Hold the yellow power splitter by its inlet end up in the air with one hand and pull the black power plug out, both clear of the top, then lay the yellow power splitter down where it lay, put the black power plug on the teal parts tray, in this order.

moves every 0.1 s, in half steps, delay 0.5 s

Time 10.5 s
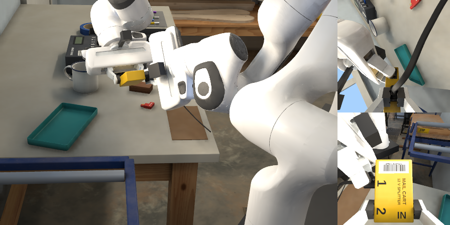C528 R481631546535542416408500462050e577573600 L492627545427550547522582447009e590540479

L550498521
L534498512
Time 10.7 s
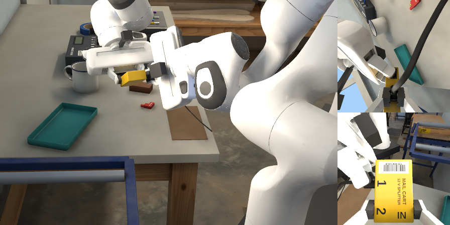C528 R482631546536542417408500460050e577573600 L493627545427550546523582447009e592541479

L515500506
R500500500 L504500502
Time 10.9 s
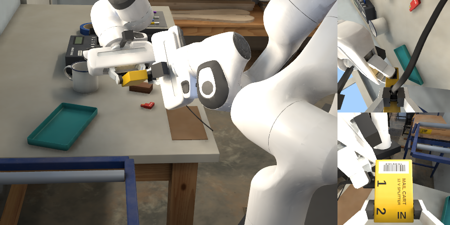C528 R483631547537542417409500459050e577573601 L495627546426550546523582448009e594541478

hold
L500500500
